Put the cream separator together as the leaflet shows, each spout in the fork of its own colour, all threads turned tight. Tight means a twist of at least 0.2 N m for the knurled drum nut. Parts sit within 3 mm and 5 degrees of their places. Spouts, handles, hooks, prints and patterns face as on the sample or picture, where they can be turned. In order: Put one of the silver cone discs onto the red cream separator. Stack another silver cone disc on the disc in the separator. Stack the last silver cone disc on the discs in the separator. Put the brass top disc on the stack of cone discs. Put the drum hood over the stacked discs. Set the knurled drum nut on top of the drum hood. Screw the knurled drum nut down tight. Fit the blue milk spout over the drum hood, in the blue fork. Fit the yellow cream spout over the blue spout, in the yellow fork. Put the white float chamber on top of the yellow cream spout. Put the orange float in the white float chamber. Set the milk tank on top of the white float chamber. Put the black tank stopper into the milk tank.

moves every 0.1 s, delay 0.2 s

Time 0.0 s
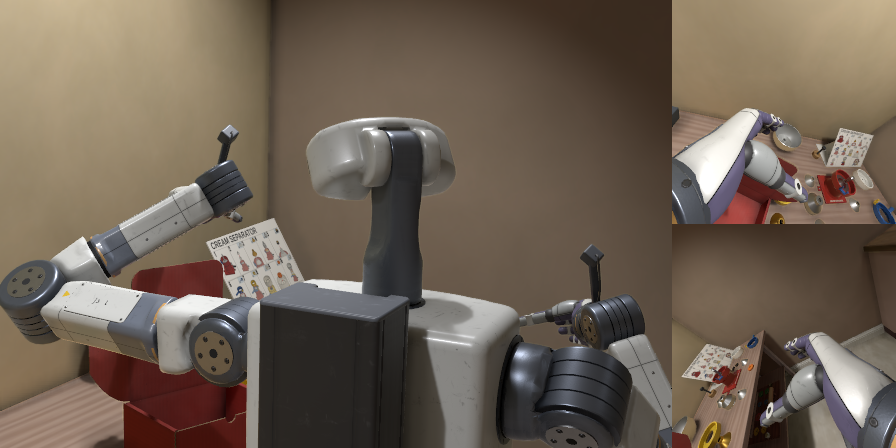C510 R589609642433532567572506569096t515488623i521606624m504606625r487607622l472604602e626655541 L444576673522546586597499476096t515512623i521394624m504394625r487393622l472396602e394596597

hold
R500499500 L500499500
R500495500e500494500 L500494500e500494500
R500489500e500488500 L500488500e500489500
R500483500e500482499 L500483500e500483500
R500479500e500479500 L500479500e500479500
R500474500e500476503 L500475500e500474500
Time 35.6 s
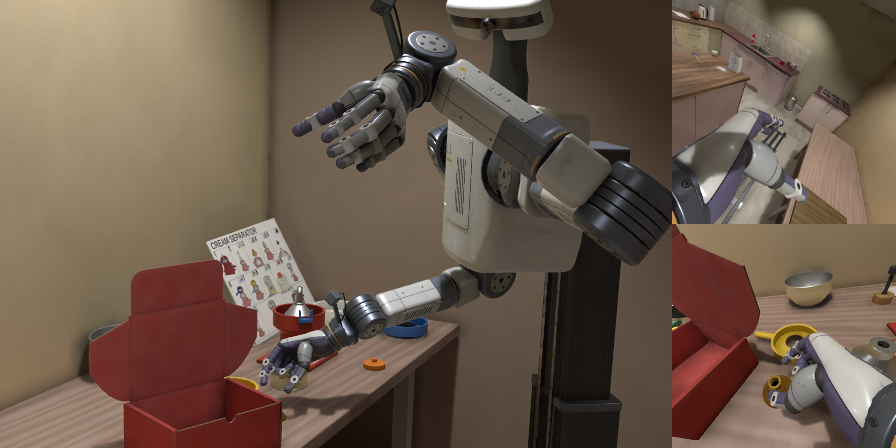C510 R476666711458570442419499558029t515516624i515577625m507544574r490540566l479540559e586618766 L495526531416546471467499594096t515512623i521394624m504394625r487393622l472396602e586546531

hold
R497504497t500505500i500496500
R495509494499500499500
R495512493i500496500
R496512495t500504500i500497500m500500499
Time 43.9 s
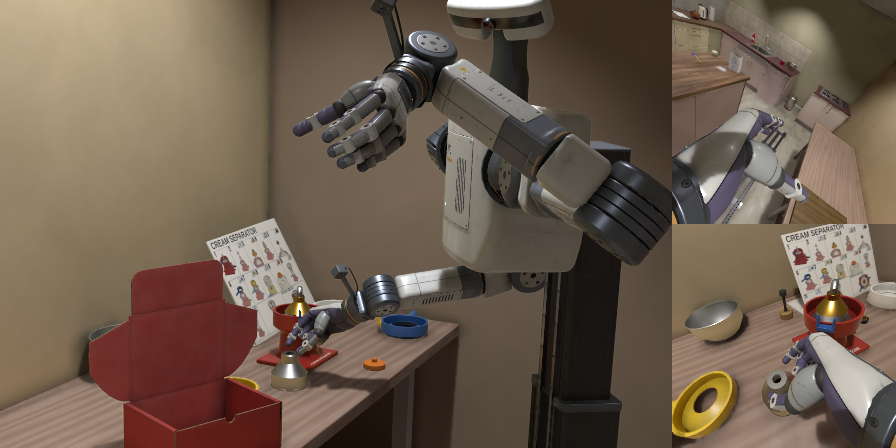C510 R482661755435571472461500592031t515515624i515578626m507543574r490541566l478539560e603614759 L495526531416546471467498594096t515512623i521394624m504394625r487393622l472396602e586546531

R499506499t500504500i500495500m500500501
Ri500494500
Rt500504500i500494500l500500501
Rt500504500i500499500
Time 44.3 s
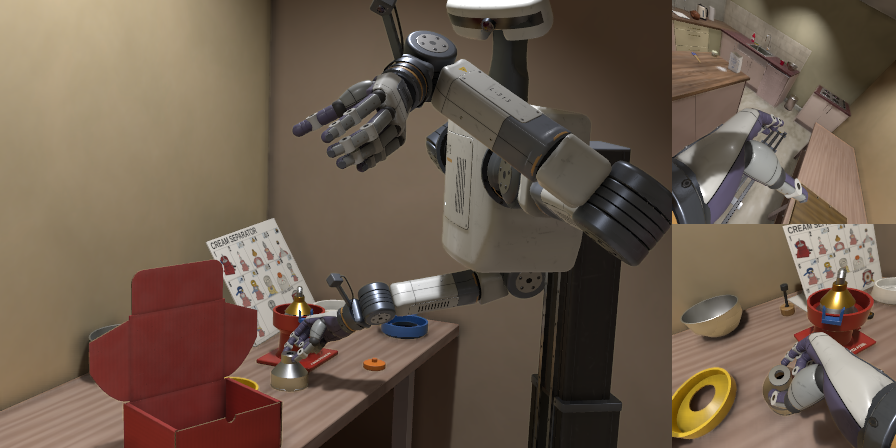C510 R481665755435571472461500592025t515518624i515573626m506543574r490541566l479539559e602615757 L495526531416546471467499594096t515512623i521394624m504394625r487393622l472396602e586546531

Rt500504500
Rt500505499i501492498m500500499l500500499
Rt500511497i501484496m500500497r500500497l500500497
R500499500t500510498l501500497
R500494500t500511498m500500497r500500497
R500486500t501513497m500500497r500500497l501501497e501496508
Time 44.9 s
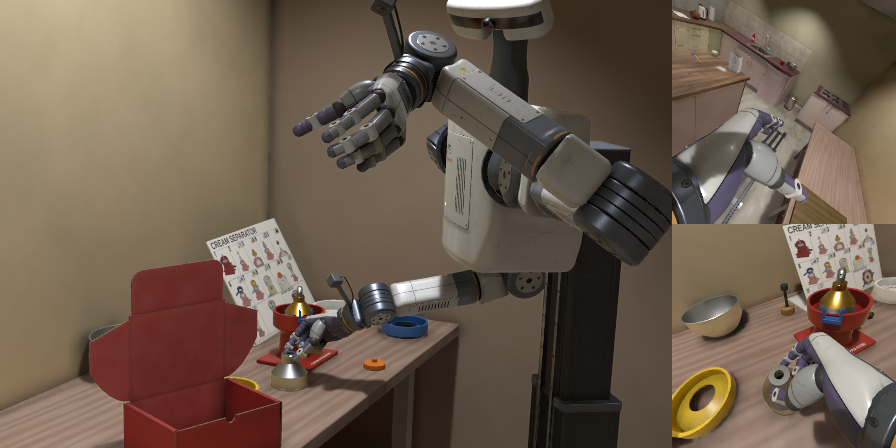C510 R481665755435571472461500592018t515522624i515568625m506544573r490541564l479539558e602615757 L495526531416546471467499594096t515512623i521394624m504394625r487393622l472396602e586546531

R500474501500502500500t502515497i502487497m500500497e501496508
R501465502500505500500t503517496i502485496m500500497r500500497l500500498e501497506
R501457507500507501500t503519495i503482494m500500497r500500497l500500498e500497506
R501452512500508501500t504522494i504479493m500500497l500500498e498497509
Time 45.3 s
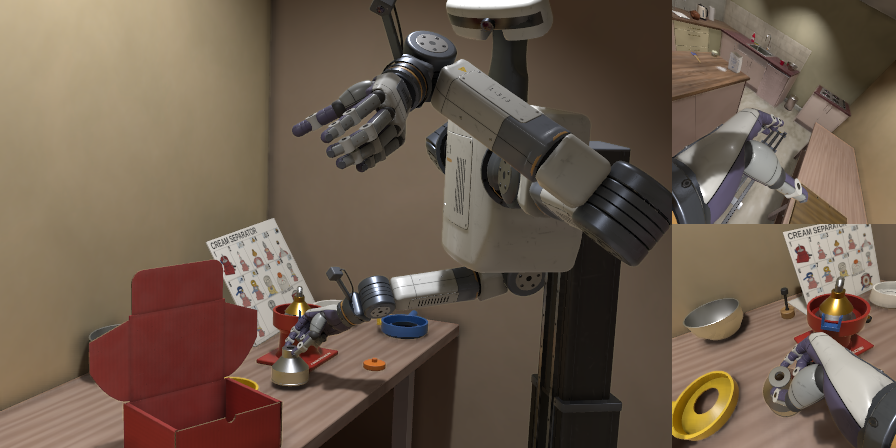C510 R481659755435571473462500593018t514522624i515567625m507544569r490541561l479540555e603614759 L495526531416546471467499594096t515512623i521394624m504394625r487393622l472396602e586546531

R501451517500508500500t504524493i504477492m500500497r500501497l500501498e496497510
R501453520500508500500t504525493i504476492m500500497e492498512
R496456523500508500500l500501499e486500515
R492460527500508500500m500501498r499501499l500501499e479502517
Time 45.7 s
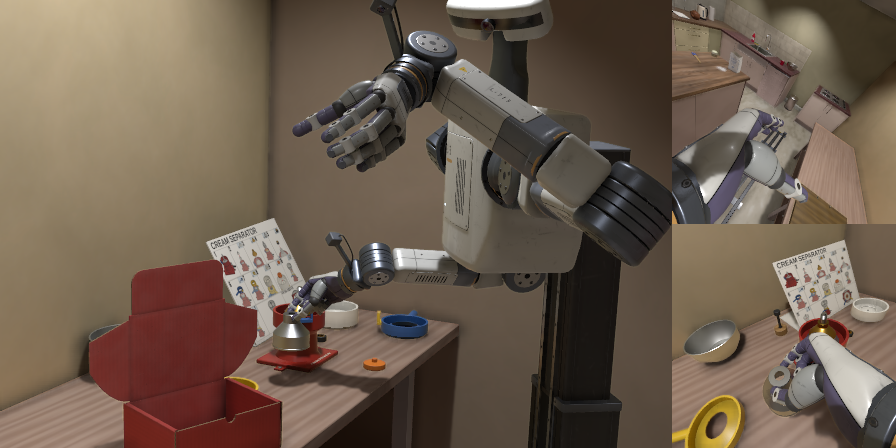C510 R481638761432571481474500597017t515523624i515567625m507544565r490541558l479540552e601612764 L495526531416546471467498594096t515512623i521394624m504394625r487393622l472396602e586546531

R493464534500508500500e480500519
R498472539500508500500e487497517
R508481543500509500500e501493511
R517489544500510500500e511490505
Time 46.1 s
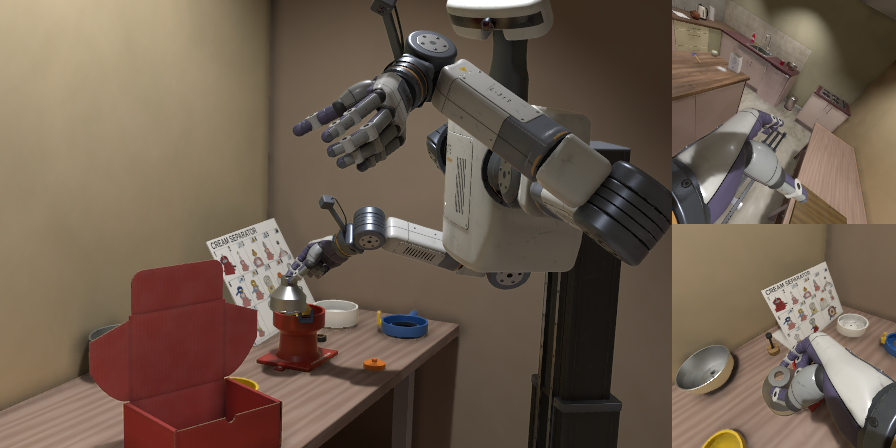C510 R479624771430571488484501599018t515523624i516567625m507544563r490542556l478541551e595613769 L495526531416546471467499594096t515512623i521394624m504394625r487393622l472396602e586546531

R516496543501509500500e512490503
R510499540501508501500e507493504
R504500530500506500500
R502500520500504500500
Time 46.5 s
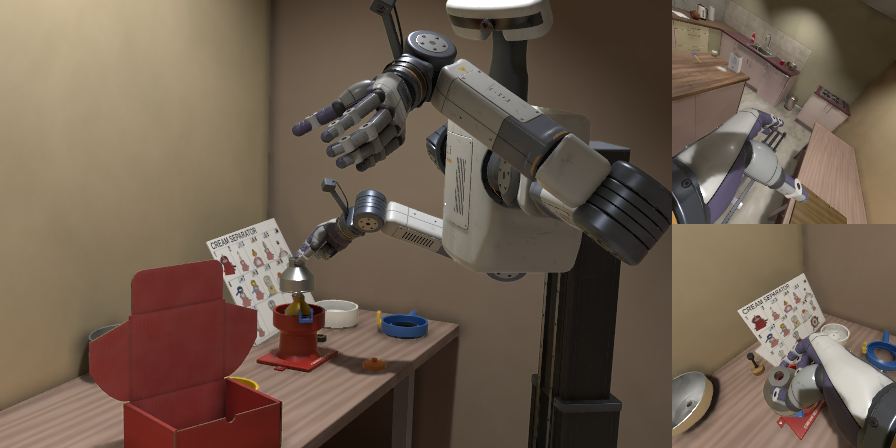C510 R483619792429571498497500600018t515523624i516567625m507545563r490542556l478541551e598608773 L495526531416546471467498594096t515512623i521394624m504394625r487393622l472396602e587546531

R501500510
R501499503t505525492r500501499
hold
hold
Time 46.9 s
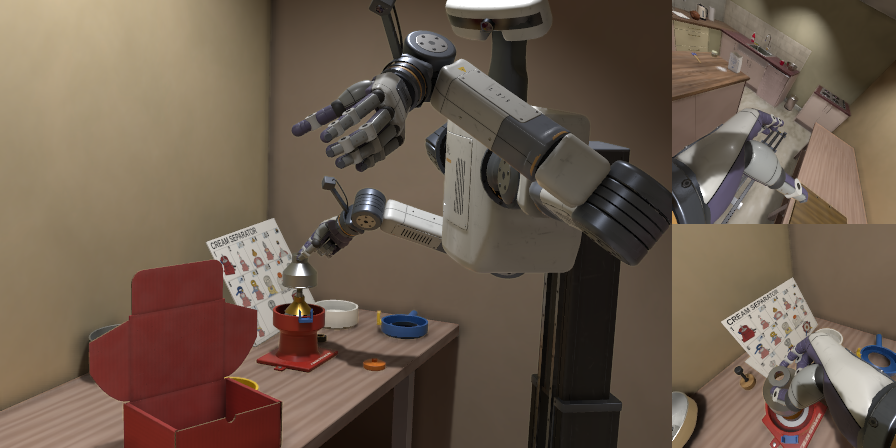C510 R484619800429571501502501600018t515523624i516567625m507545563r490542556l478541551e598608774 L495526531416546471467499594096t515512623i521394624m504394625r487393622l472396602e586546531

hold
R500505500501500502500
R501511499501500504500
R502519499501500503500
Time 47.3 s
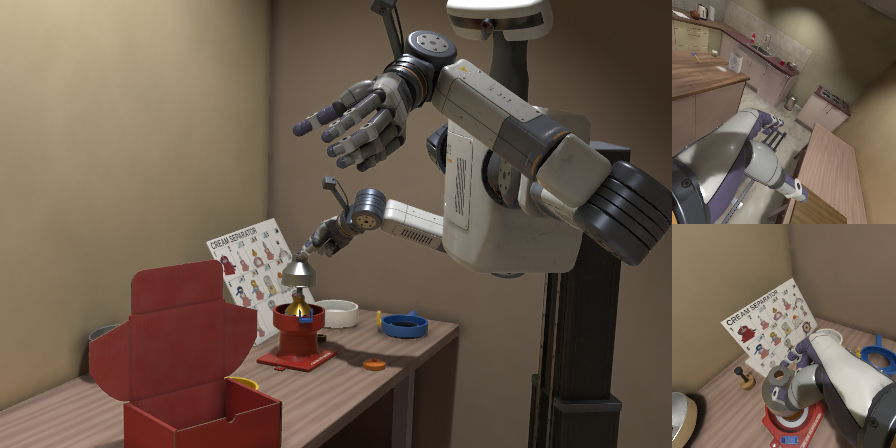C510 R484619800429571501502500600018t516524624i516568625m507545563r490543556l478541551e598608774 L495526531416546471467499594096t515512623i521394624m504394625r487393622l472396602e586546531

R502523499e506504487
R501526499e504503489
R500525499e503504490
R500521500e501505491
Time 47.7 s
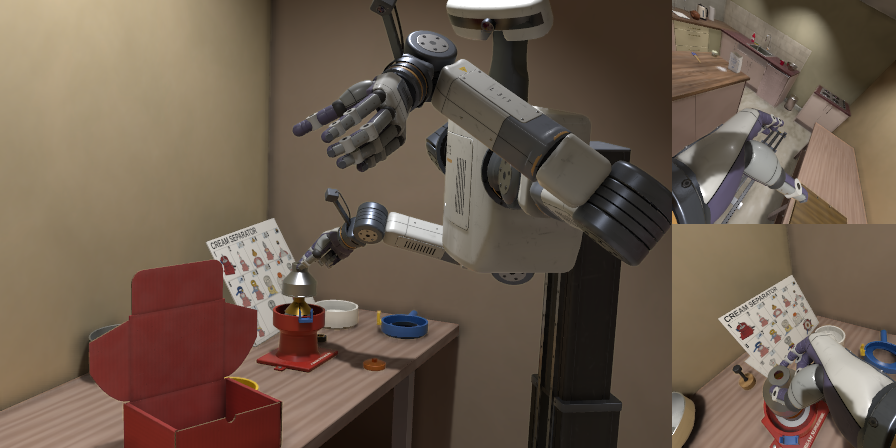C510 R484626800427568502502499600018t516524624i516568625m507545563r490543556l478541551e600610768 L495526531416546471467498594096t515512623i521394624m504394625r487393622l472396602e586546531

R500517500e501504493
R501515500e501503494
R501516500t502519495i502481494e501503493
R500513500t501506499i501493499e500503494
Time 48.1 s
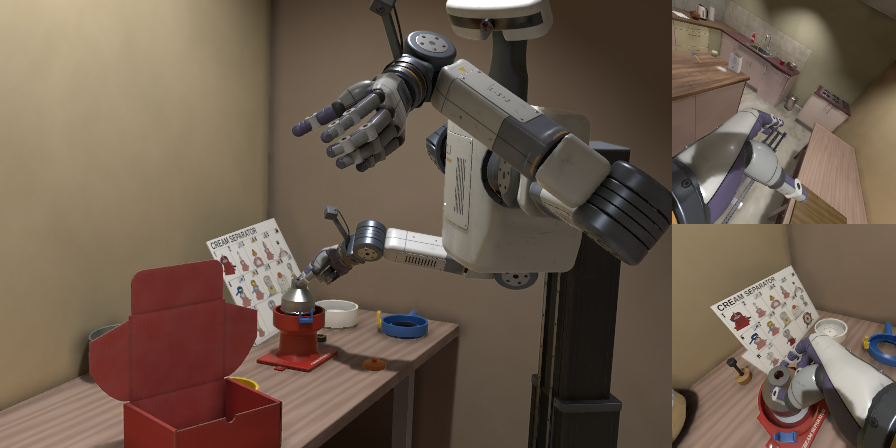C510 R484635800427568502502499600018t516524624i516568625m507545563r490543556l478541551e601612765 L495526531416546471467499594096t515512623i521394624m504394625r487393622l472396602e586546531

R500508500t500499500i500501500e500502496
R501504500t500497500i500503500e501501498
Rt501496500i501505500
Rt500490500i500511500m500499505r500498504l500500503
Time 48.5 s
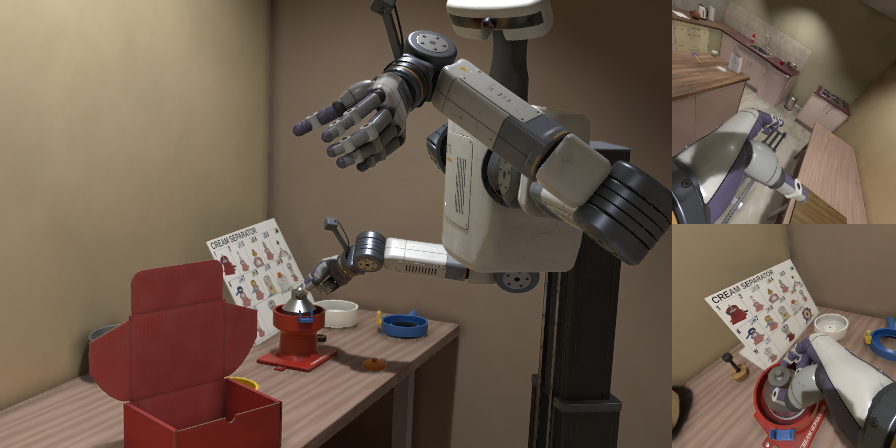C510 R484641800427568502502499600020t516522624i516569626m507545563r490543556l478541551e601613762 L495526531416546471467499594096t515512623i521394624m504394625r487393622l472396602e586546531

Rt500493500i500509500m500498507r500499504l500499503
R504494499t499496500m500498507r500498507l501498506
R508487499t499500500i499501500m500500506
R514477501500500499500m500501504r500500504l500500503
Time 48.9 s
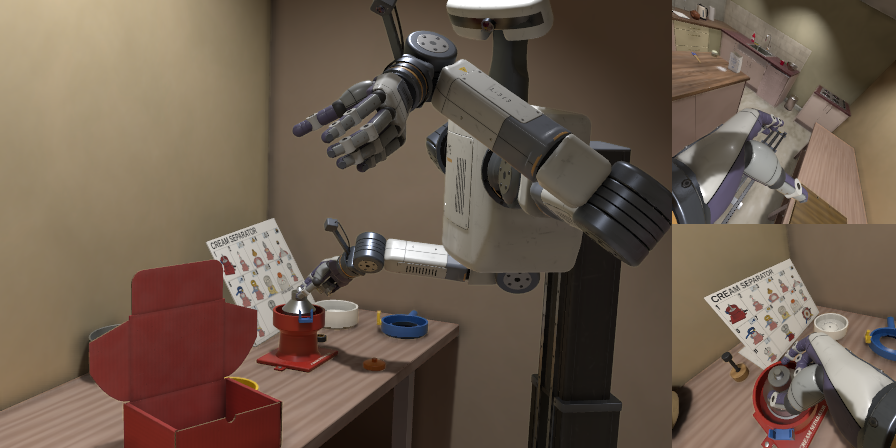C510 R484641800427568502502499600033t516514624i516579626m507543568r490541559l478541554e602613762 L495526531416546471467499594096t515512623i521394624m504394625r487393622l472396602e586546531

R518472506500500498500t499500500i500501500m500501503r500500502l500500502e515481515
R516477520500501492500r500500502l500500502e508476529
R511489533499502486500e496475540
R505504538498502483500r500500501e486479539
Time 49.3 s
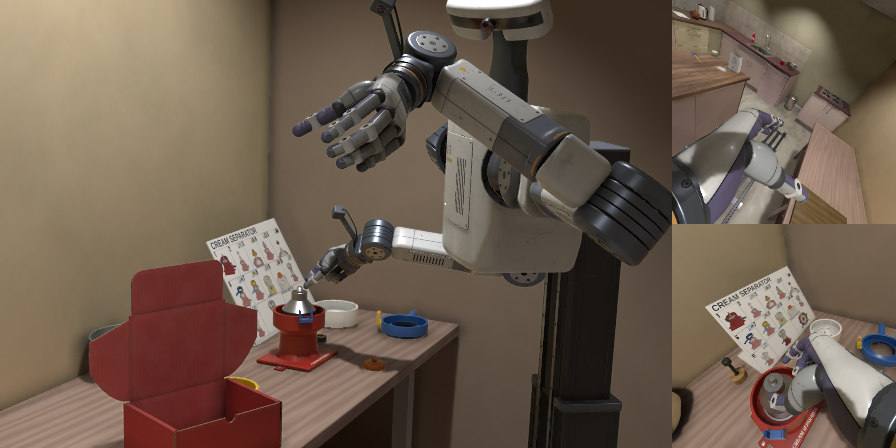C510 R490633800428569502502499600033t515514624i515580626m507543573r490541564l478540558e606609765 L495526531416546471467498594096t515512623i521394624m504394625r487393622l472396602e586546531

R502518537498502482500r500500501e482484534
R502526533499502482500e479489529
R502530530499502482500e477491526
R502533529498502482500
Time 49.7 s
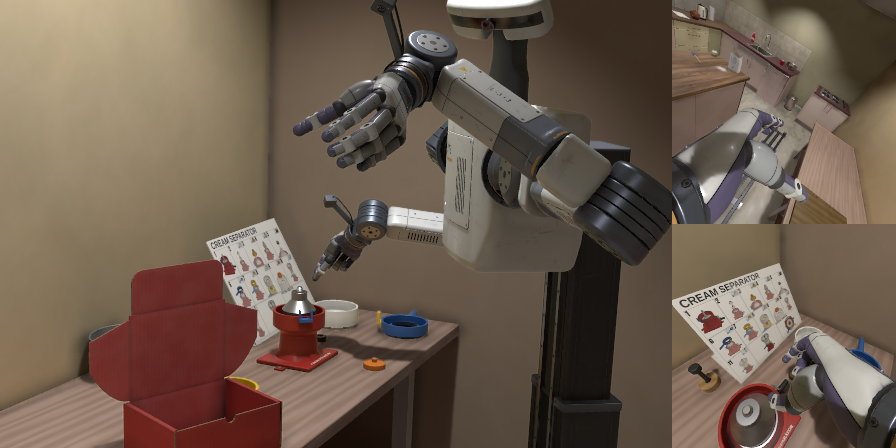C510 R493634815445583503505500600034t515514624i515581626m507543574r490540566l478539559e602600780 L495526531416546471467499594096t515512623i521394624m504394625r487393622l472396602e586546531

R501535527498502482500
R501538524499502482500
R500539521499502482500e466497516
R500538518498502483500
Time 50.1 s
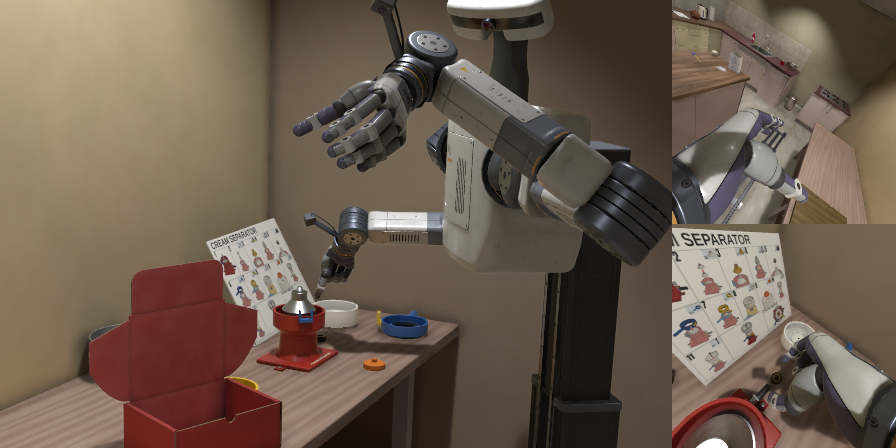C510 R495648827468595502507500600034t515514624i515581626m507543574r490540566l478539559e591597789 L495526531416546471467498594096t515512623i521394624m504394625r487393622l472396602e586546531

R500536516498502484500
R500528512499501487500
R500518508499501492500
R500508504500500496500
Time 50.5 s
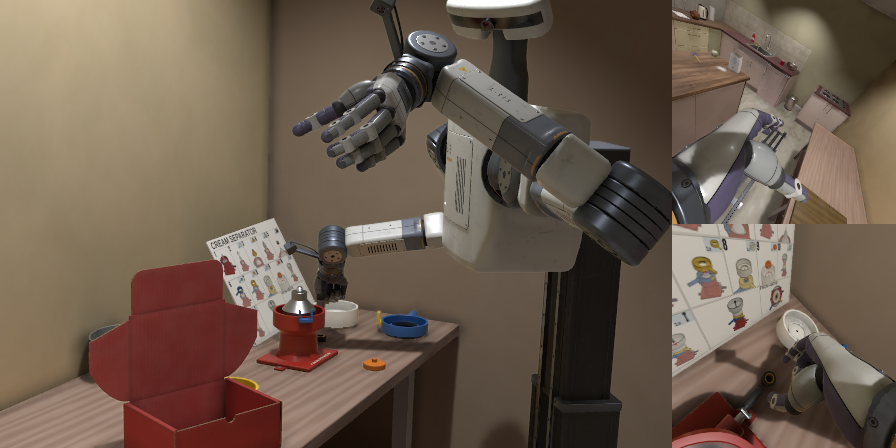C510 R495664835492600500510500599034t515513624i515581626m507543574r490540566l478539559e577597794 L495526531416546471467499594096t515512623i521394624m504394625r487393622l472396602e586546531

R500502501500500499500
hold
hold
hold
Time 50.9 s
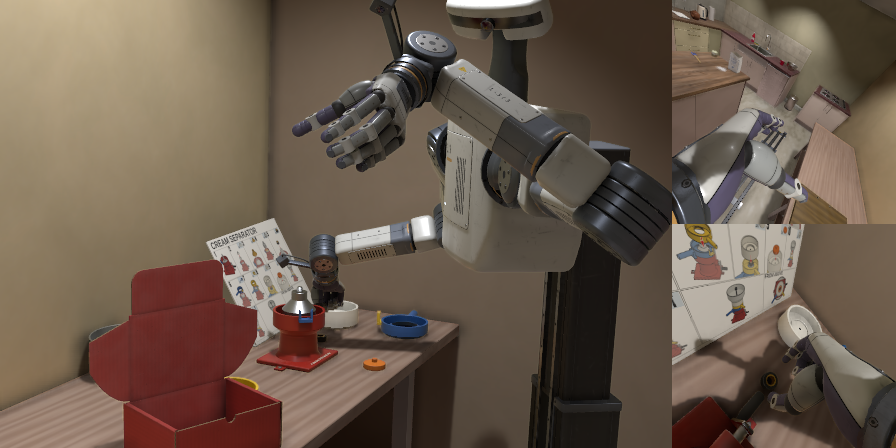C510 R495669837500600500511500599034t515513624i515581626m507543574r490540566l478539559e571598795 L495526531416546471467499594096t515512623i521394624m504394625r487393622l472396602e586546531

R500503500500496500500t500505500i499495499
R500504500500492500500
R501506500500487500500i500495500
R500507500500484500500t501504500i501496500r500500499e510491505
